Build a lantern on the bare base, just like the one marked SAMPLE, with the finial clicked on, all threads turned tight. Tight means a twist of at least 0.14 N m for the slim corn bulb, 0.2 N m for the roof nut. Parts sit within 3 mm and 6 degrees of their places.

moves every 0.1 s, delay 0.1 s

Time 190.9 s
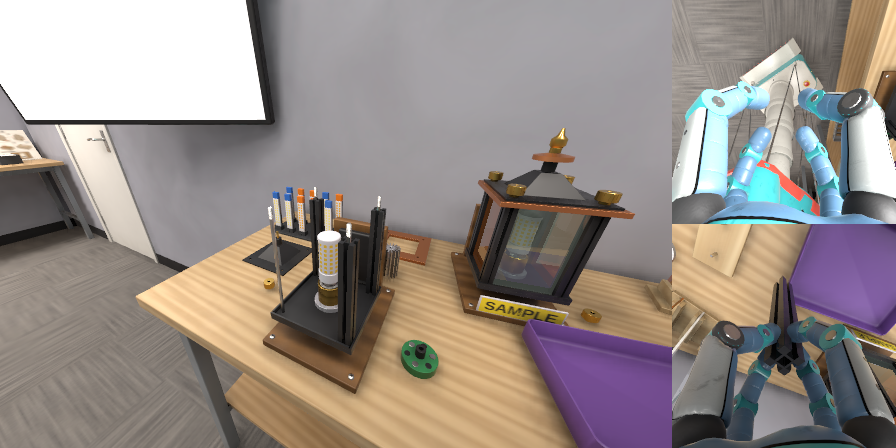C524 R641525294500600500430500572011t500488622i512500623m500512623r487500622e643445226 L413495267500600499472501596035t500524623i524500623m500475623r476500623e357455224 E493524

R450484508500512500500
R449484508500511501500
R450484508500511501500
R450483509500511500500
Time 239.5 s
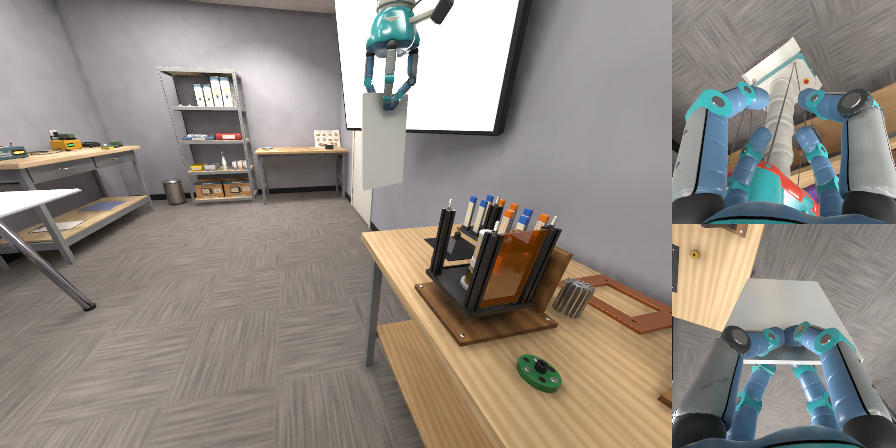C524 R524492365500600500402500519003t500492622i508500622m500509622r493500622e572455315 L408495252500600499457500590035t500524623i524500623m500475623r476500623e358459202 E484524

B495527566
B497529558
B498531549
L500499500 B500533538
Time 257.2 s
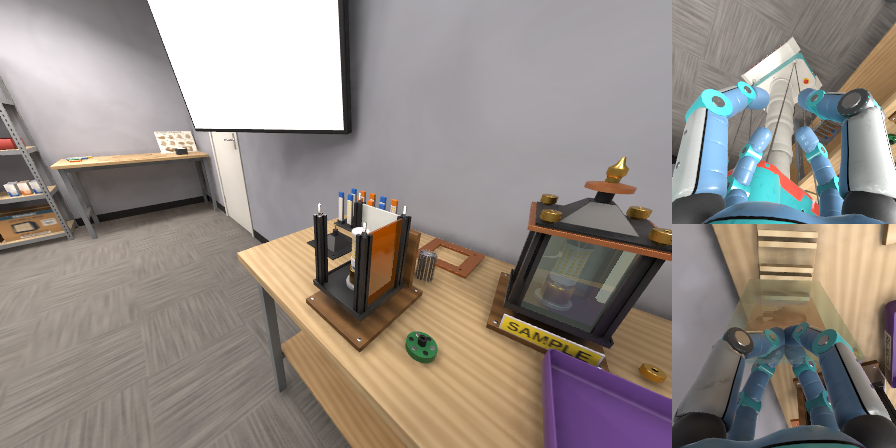C524 R699540293500600500403500525002t500493622i507500623m500508623r492500622e643455257 L408495253500600499457501590035t500524623i524500623m500475623r476500623e358460203 E484524

R490447508500502500500
R488447510500502500500
R483450513500503501500e492476492
R476454517500505501500
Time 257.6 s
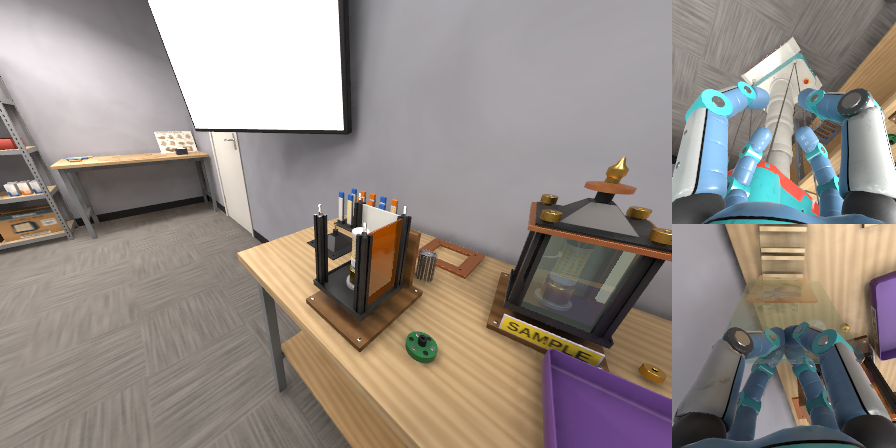C524 R694520297500600500404500528002t500493622i507500623m500508623r492500622e640444252 L408495253500600499457501590035t500524623i524500623m500475623r476500623e358460203 E484524

R471460522500507500500
R466465526500508500500
R464469527500508500500
R462471527500508500500i460500454m501459457r537500460
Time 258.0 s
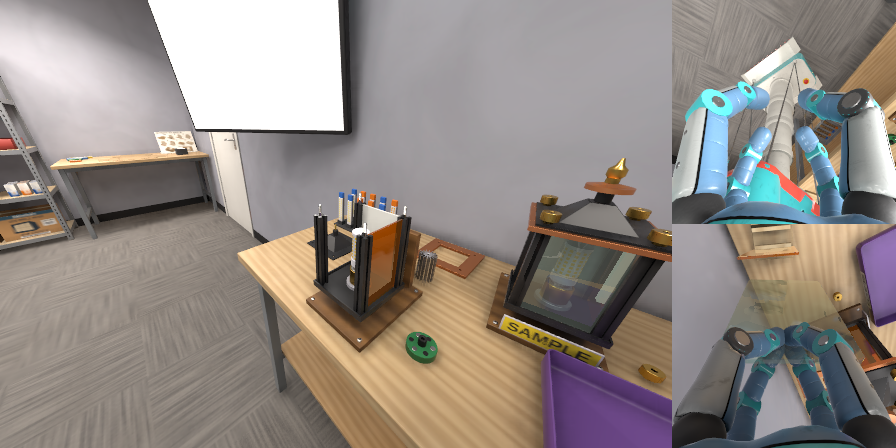C524 R679503309501600500408500540002t500493622i507500623m500508623r492500622e637437250 L408495253500600499457501590035t500524623i524500623m500475623r476500623e358460203 E484524

R461471526500508501500
R462471525500509501500
R460471524500509500500
R459471523500508500500
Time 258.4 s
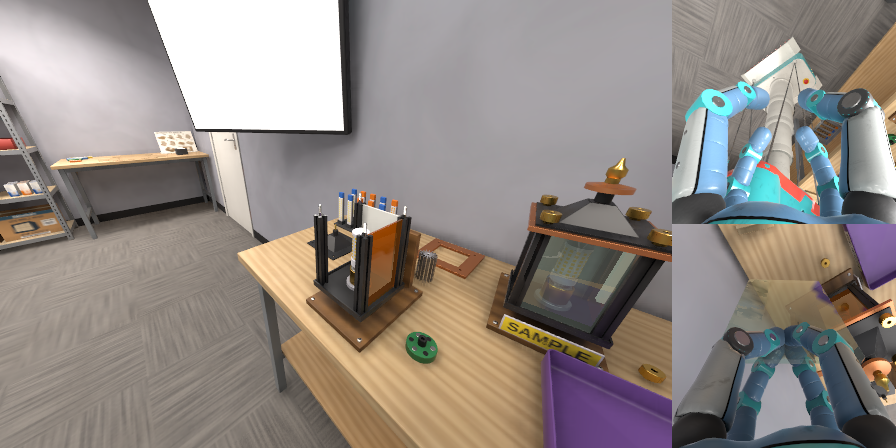C524 R661490321500600500414500551002t500493622i507500623m500508623r492500622e636437252 L408495253500600499457501590035t500524623i524500623m500475623r476500623e358460203 E484524

R460471522500508501500
R464474520500508501500t501529475m501459457
R470477517501508500500t501529475m501459457e510547530
R476481513501507501500t501529475m501459457e503535528
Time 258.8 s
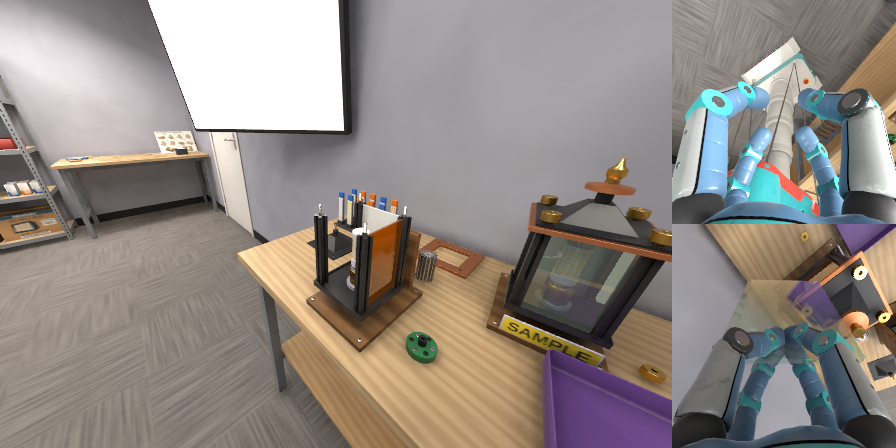C524 R647481329500600499420501560002t500493622i507500623m500508623r492500622e640451262 L408495253500600499457501590035t500524623i524500623m500475623r476500623e358460203 E484524

R480484510501504501500t501529475m501459457e496510520
R482486507500503500500t501529475m501459457e494496512
R483486506500503500500t501529475m502459457e494492508
R481487508501504500500t501529475m502459457e493489510
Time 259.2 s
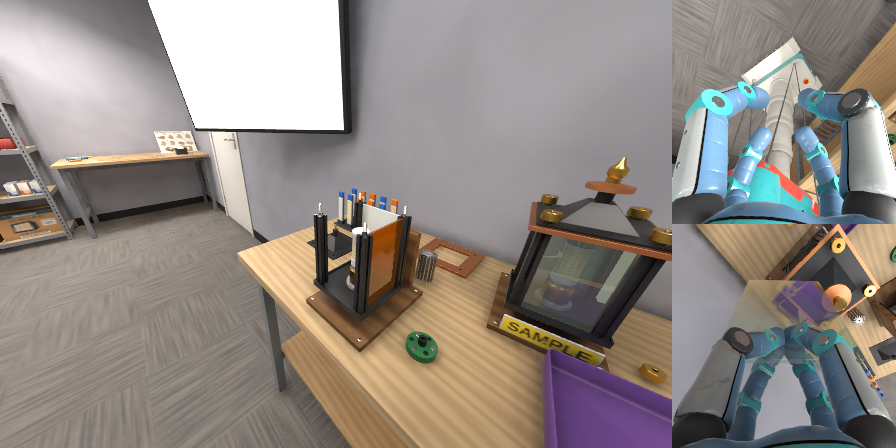C524 R638474334500600500424500565002t500493622i507500623m500508623r492500622e638451269 L408495253500600499457501590035t500524623i524500623m500475623r476500623e358460203 E484524

R472488512501506500500t501529475m502459457e491490512
R463487515501507500500t501529475m502459457e488491517
R455491516500508500500t501529475m502459457e486494520
R451496516500510500500t501529475m502459457
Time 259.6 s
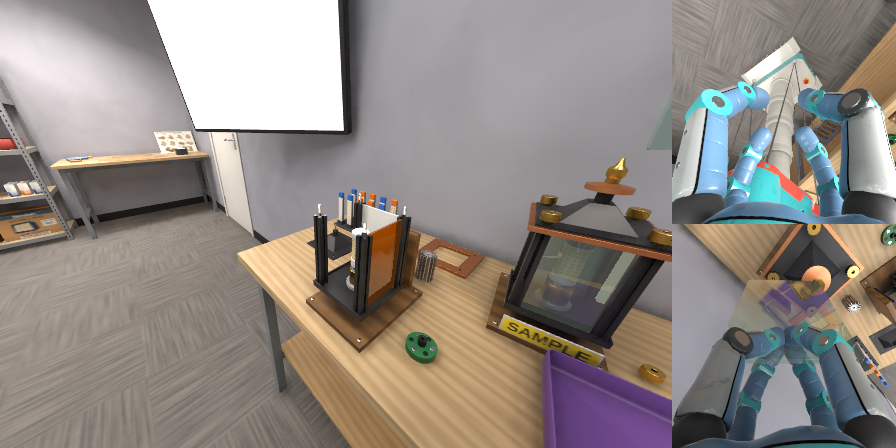C524 R624470340501600501431500572002t500493622i507500623m500508623r492500622e633448276 L408495253500600499457501590035t500524623i524500623m500475623r476500623e358460203 E484524

R449499515501510500500t501529475m502459457
R448499513501510501500t501529475m502459457
R447501511501510501500t501529475m502459457e482495520
R446504509501510500500t501529475m502459457e481492518
